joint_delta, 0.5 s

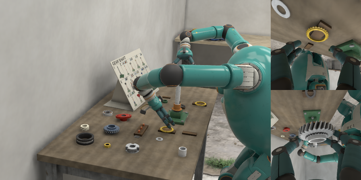R joints 95 97 -67 120 -38 62 31, 390 -170 217, -13 69 -71, -99 -10 8, 72, tips 0 -48 146, 12 52 146, -12 31 145. L joints 107 66 -97 98 -51 81 -18, 390 180 55, -56 -19 -80, 45 -89 -11, 79, tips 0 49 145, 12 -47 147, -12 -48 147. Torso joints 410. Camera 60 1807 766, 28 -91 -32, -95 -30 3

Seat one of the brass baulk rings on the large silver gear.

R628344507516424448741485t500525496i500467497m500493498 L499500500501500499500501t500500500i500500500m500500500
